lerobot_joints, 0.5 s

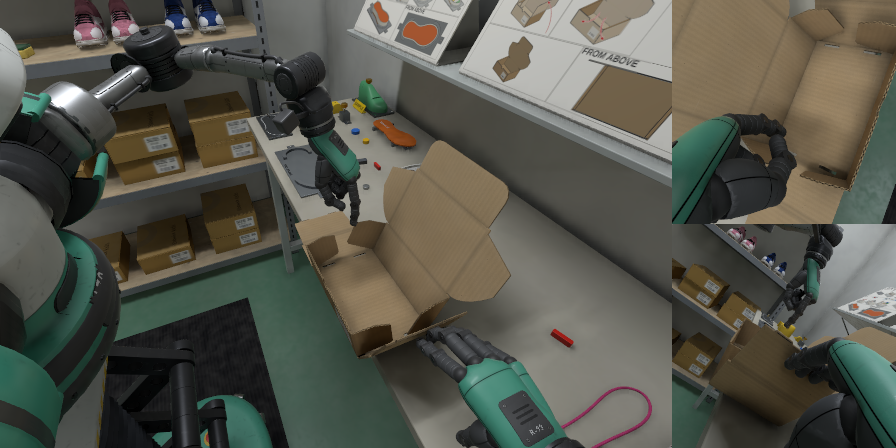R joints 41 49 -20 81 124 -88 -77, 492 -223 929, -2 58 -81, 0 81 58, 96, tips 15 -12 123, 21 106 124, 4 106 125, -13 107 122, -28 102 104. L joints 117 49 -99 109 98 -75 24, 466 125 989, -31 17 -93, -76 54 35, 0, tips 33 -78 94, 29 -110 122, 5 -41 64, -10 -38 59, -22 -38 54. Torso joints 218. Base. Camera 305 -367 1371, 27 72 -64, 92 -38 -4
{"right_j1.pos": 40.8, "right_j2.pos": 48.6, "right_j3.pos": -19.8, "right_j4.pos": 81.2, "right_j5.pos": 124.4, "right_j6.pos": -88.2, "right_j7.pos": -77.1, "right_grip.pos": 100, "right_thumb_x.pos": 15.0, "right_thumb_y.pos": -12.4, "right_thumb_z.pos": 122.9, "right_index_x.pos": 20.8, "right_index_y.pos": 105.7, "right_index_z.pos": 124.2, "right_middle_x.pos": 4.1, "right_middle_y.pos": 106.2, "right_middle_z.pos": 125.4, "right_ring_x.pos": -12.9, "right_ring_y.pos": 106.6, "right_ring_z.pos": 121.7, "right_little_x.pos": -27.5, "right_little_y.pos": 101.5, "right_little_z.pos": 103.8, "left_j1.pos": 116.6, "left_j2.pos": 49.5, "left_j3.pos": -99.0, "left_j4.pos": 108.5, "left_j5.pos": 97.6, "left_j6.pos": -75.1, "left_j7.pos": 24.3, "left_grip.pos": 0, "left_thumb_x.pos": 33.0, "left_thumb_y.pos": -77.8, "left_thumb_z.pos": 94.4, "left_index_x.pos": 28.5, "left_index_y.pos": -110.2, "left_index_z.pos": 121.7, "left_middle_x.pos": 5.4, "left_middle_y.pos": -40.6, "left_middle_z.pos": 63.6, "left_ring_x.pos": -9.6, "left_ring_y.pos": -37.6, "left_ring_z.pos": 58.6, "left_little_x.pos": -21.8, "left_little_y.pos": -37.5, "left_little_z.pos": 54.2, "t1.pos": 218.2, "forward.pos": 0.0, "left.pos": 0.0, "turn_left.pos": 0.0}

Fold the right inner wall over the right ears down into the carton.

{"right_j1.pos": 40.8, "right_j2.pos": 48.6, "right_j3.pos": -19.9, "right_j4.pos": 81.2, "right_j5.pos": 124.4, "right_j6.pos": -88.2, "right_j7.pos": -77.2, "right_grip.pos": 100, "right_thumb_x.pos": 15.1, "right_thumb_y.pos": -11.9, "right_thumb_z.pos": 122.8, "right_index_x.pos": 20.9, "right_index_y.pos": 105.1, "right_index_z.pos": 123.8, "right_middle_x.pos": 4.3, "right_middle_y.pos": 106.1, "right_middle_z.pos": 125.7, "right_ring_x.pos": -12.9, "right_ring_y.pos": 106.7, "right_ring_z.pos": 121.6, "right_little_x.pos": -27.9, "right_little_y.pos": 104.1, "right_little_z.pos": 102.4, "left_j1.pos": 115.8, "left_j2.pos": 55.6, "left_j3.pos": -94.8, "left_j4.pos": 103.6, "left_j5.pos": 106.0, "left_j6.pos": -74.1, "left_j7.pos": 31.4, "left_grip.pos": 0, "left_thumb_x.pos": 32.9, "left_thumb_y.pos": -77.9, "left_thumb_z.pos": 94.2, "left_index_x.pos": 28.4, "left_index_y.pos": -110.1, "left_index_z.pos": 121.7, "left_middle_x.pos": 5.4, "left_middle_y.pos": -40.2, "left_middle_z.pos": 64.0, "left_ring_x.pos": -10.0, "left_ring_y.pos": -37.8, "left_ring_z.pos": 59.1, "left_little_x.pos": -21.3, "left_little_y.pos": -37.7, "left_little_z.pos": 54.5, "t1.pos": 218.3, "forward.pos": 0.0, "left.pos": 0.0, "turn_left.pos": 0.0}
